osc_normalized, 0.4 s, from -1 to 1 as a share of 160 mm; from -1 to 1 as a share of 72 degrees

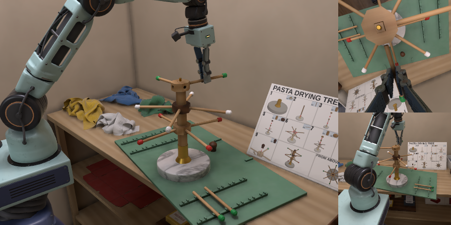R 625 -65 349, 14 -2 -99, 10 100 -1, 8. Base. Camera -132 -966 700, 51 77 -38, 82 -57 -5

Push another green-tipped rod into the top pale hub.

[-0.119, 0.012, -0.003, 0.000, 0.000, 0.000, 1.00, 0.000, 0.000, 0.000]
